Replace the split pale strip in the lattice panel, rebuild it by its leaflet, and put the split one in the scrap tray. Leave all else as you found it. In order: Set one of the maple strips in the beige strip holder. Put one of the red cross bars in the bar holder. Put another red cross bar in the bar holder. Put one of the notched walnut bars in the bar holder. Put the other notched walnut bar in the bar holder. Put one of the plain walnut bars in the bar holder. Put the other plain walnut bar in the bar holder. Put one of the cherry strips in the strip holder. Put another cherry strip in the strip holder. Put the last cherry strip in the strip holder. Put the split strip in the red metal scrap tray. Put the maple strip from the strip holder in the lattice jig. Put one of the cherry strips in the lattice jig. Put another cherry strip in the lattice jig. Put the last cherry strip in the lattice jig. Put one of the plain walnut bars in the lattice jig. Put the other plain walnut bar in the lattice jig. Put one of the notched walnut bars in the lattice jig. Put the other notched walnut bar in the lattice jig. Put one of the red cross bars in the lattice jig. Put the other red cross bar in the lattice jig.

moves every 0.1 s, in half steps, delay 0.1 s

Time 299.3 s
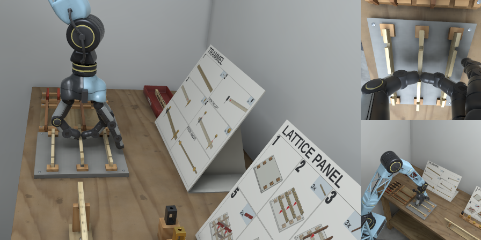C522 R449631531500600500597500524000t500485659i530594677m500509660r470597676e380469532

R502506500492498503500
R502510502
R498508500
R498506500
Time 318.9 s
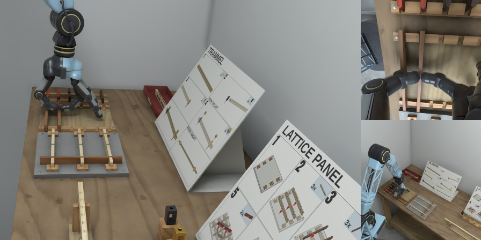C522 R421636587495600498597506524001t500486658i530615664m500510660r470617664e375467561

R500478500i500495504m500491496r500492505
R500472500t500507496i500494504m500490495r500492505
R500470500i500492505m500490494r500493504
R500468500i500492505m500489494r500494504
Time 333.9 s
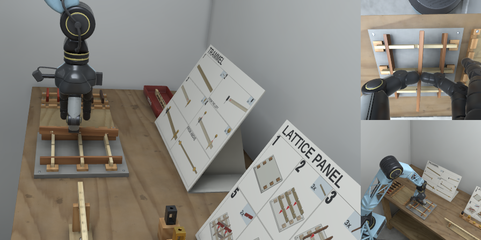C522 R445625528500600500479500598000t500485658i530595676m500509660r470595676e372467515

R501518496498498500500
R500506500
hold
hold
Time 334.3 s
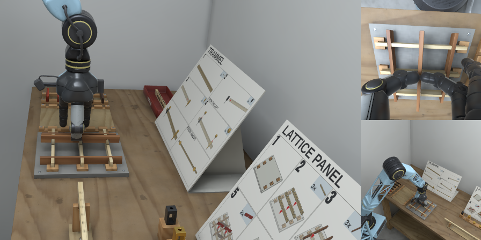C522 R445628527500600500477500597000t500485658i530595676m500509660r470595676e374468514

Rt500509494i500507497r500507497
Ri500509496r500509496
R500500500i500509496r500509496
Ri500508495r500508495
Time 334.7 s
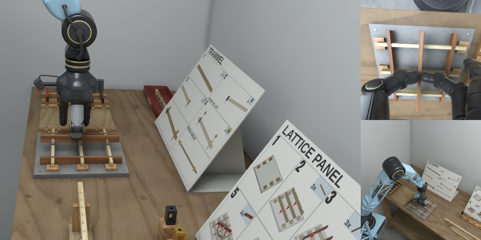C522 R445628527500600500477500597000t500485658i530600674m500509660r470600674e374468515

Ri500508495r500508495
Ri500508495r500508495
Ri500508495r500508495
Ri500508494r500508494
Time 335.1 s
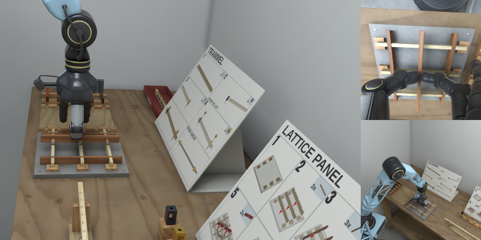C522 R445628527500600500477500597000t500485658i530611668m500509660r470611667e374468515

R500500500502498500500
hold
R500500500500500500500
hold
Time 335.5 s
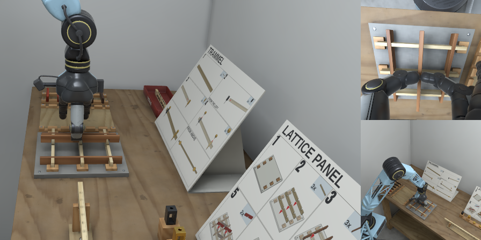C522 R445628527500600501476500597000t500485658i530617663m500509660r470617663e374468514

hold
R500504500
R500508502
R500510502
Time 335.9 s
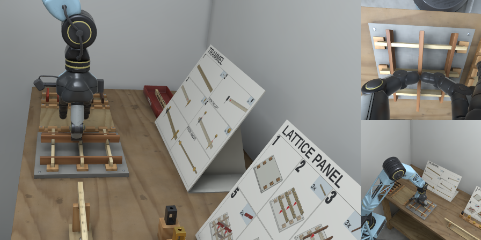C522 R446628527500600500476500597000t500485658i530618662m500509660r470618662e375469514

R500510500
R500510500
R500510502
R498510502
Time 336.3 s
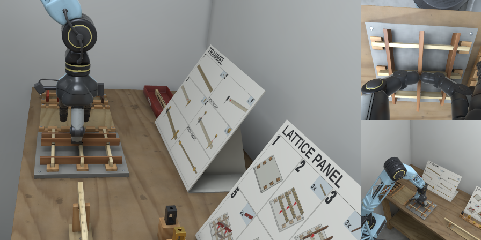C522 R446630527500600500476500597000t500485658i530618662m500509660r470618662e376469514

R498508500
R500508500
R500508500
R500508500
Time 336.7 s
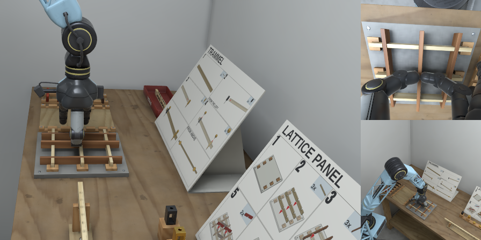C522 R446632527500600500476500597000t500485658i530618662m500509660r470618662e378470514

R500508500
R500508500
R500508500
hold
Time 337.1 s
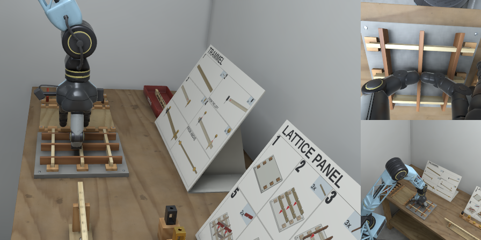C522 R446634527500600500476500597000t500485658i530618662m500509660r470618662e379471514

hold
Rt500507496i500505496m500490494r500504496
Rt500502498i500502499m500496498r500502499
Rt500499500i500499501m500501500r500499501
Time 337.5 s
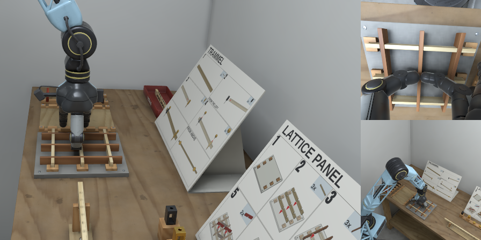C522 R446634527500600500476500597000t500485658i530621660m500509660r470620660e379471514

hold
Rt500499500
Rt500498500m500502500
Rt500496500m500504500
Rt500493500i500502498m500509500r500502498
